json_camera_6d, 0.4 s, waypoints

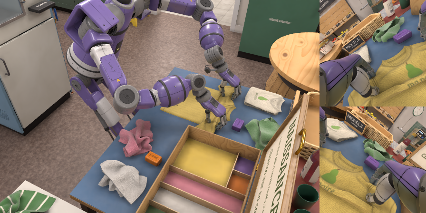R 241 70 1254, 0 75 66, 89 30 -33, 29, tips 15 25 124, 21 68 125, 4 68 125, -12 68 122. L 334 -52 1392, 0 75 66, -89 -30 33, 30, tips 15 -25 125, 21 -70 126, 4 -69 125, -12 -68 122. Base. Camera 1699, 0 -75 -66
{"right": {"position": [0.241, 0.070, 1.254], "rotation": [0.448, -0.593, 0.669, 0.894, 0.300, -0.333], "gripper": 0.029, "thumb": [0.015, 0.025, 0.124], "index": [0.021, 0.068, 0.125], "middle": [0.004, 0.068, 0.125], "ring": [-0.012, 0.068, 0.122]}, "left": {"position": [0.334, -0.052, 1.392], "rotation": [-0.449, 0.591, -0.671, -0.894, -0.300, 0.333], "gripper": 0.030, "thumb": [0.015, -0.025, 0.125], "index": [0.021, -0.070, 0.126], "middle": [0.004, -0.069, 0.125], "ring": [-0.012, -0.068, 0.122]}, "base": [0.000, 0.000, 0.000]}

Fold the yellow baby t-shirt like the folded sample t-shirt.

{"right": {"position": [0.240, 0.072, 1.256], "rotation": [0.448, -0.592, 0.670, 0.894, 0.299, -0.333], "gripper": 0.000, "thumb": [0.019, 0.064, 0.107], "index": [0.020, 0.046, 0.117], "middle": [0.004, 0.055, 0.121], "ring": [-0.012, 0.062, 0.122]}, "left": {"position": [0.333, -0.050, 1.394], "rotation": [-0.448, 0.592, -0.670, -0.894, -0.302, 0.331], "gripper": 0.000, "thumb": [0.019, -0.063, 0.109], "index": [0.020, -0.048, 0.118], "middle": [0.004, -0.059, 0.121], "ring": [-0.012, -0.064, 0.122]}, "base": [0.000, 0.000, 0.000]}
